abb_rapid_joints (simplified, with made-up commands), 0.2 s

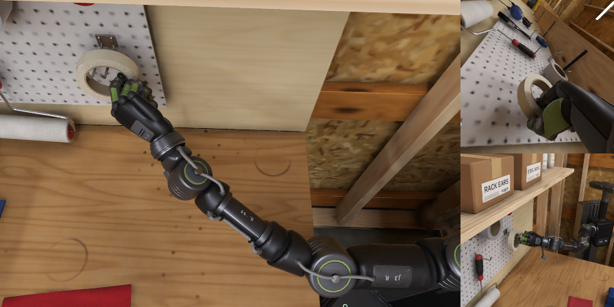R joints 86 37 -125 45 41 -21 7, 313 -799 267, -64 -77 0, 66 -55 50, 19, tips 16 33 112, 24 67 113, 7 70 114, -12 48 55, -26 46 51. Torso joints 628. Camera 488 -360 806, -34 -34 -88, -73 69 2
MoveAbsJ [86.4,37.0,-125.1,45.2,40.5,-21.3,6.7], v10, fine, tool0;
g_MoveTo 19.1;
Set_thumb [15.9,33.3,112.2];
Set_index [24.3,67.4,113.4];
Set_middle [6.8,69.7,114.1];
Set_ring [-12.0,47.8,55.1];
Set_little [-26.0,45.6,51.1];
Set_torso [628.1];

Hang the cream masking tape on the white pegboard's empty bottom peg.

MoveAbsJ [85.5,32.3,-123.8,49.5,40.2,-21.7,4.9], v100, fine, tool0;
g_MoveTo 33.8;
Set_thumb [15.9,25.4,113.1];
Set_index [24.8,74.6,114.4];
Set_middle [6.8,75.3,114.1];
Set_ring [-12.0,46.8,57.5];
Set_little [-25.5,44.1,54.7];
